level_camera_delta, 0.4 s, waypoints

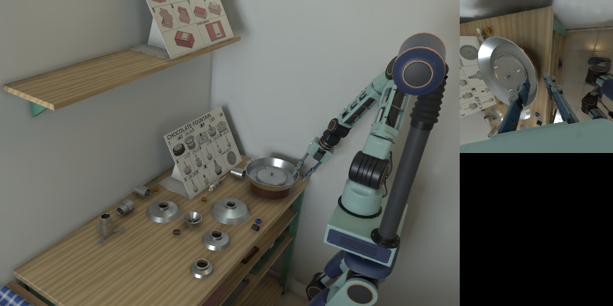R 375 995 1583, -40 91 15, 87 42 -26, 36. Base. Camera 1897, 3 50 87, 100 -6 0

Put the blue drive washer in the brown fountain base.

R397494389495459474508 B500500500
